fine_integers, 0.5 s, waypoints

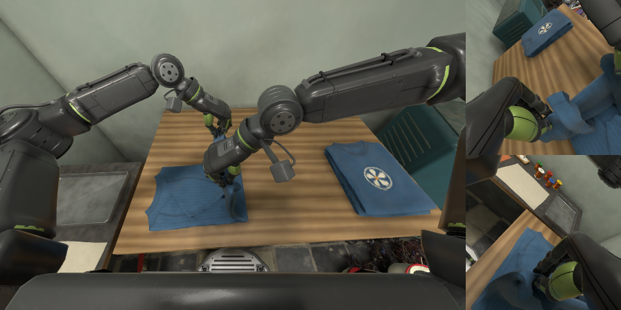R 290 22 242, 0 -1 -100, -12 99 -1, 0, tips 13 35 124, 21 48 125, 4 52 127, -12 47 121, -28 49 109. L 461 42 243, -2 2 -100, -11 99 2, 1, tips 13 -38 125, 21 -54 127, 1 -53 126, -13 -48 122, -27 -49 109. Base. Head 0 52. Camera 99 -4 596, 62 0 -79, 0 -100 0
29018,2180,24246,-1926,31330,-81,0,1261,3528,12390,2138,4850,12508,385,5153,12699,-1225,4728,12146,-2781,4936,10944,46144,4229,24258,1788,-31216,-259,100,1337,-3754,12494,2139,-5360,12659,84,-5348,12560,-1306,-4810,12201,-2720,-4925,10933,0,0,0,9,9015

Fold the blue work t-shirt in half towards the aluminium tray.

28988,2463,24266,-1941,31318,-136,0,2093,7976,9801,1751,2275,11069,534,3430,11734,-1217,4680,12123,-2772,4933,10945,46113,4491,24266,1790,-31217,-205,0,2212,-8524,9599,1832,-2504,11143,471,-3982,11837,-1273,-4678,12144,-2704,-4973,10930,-7,115,8,7,9014
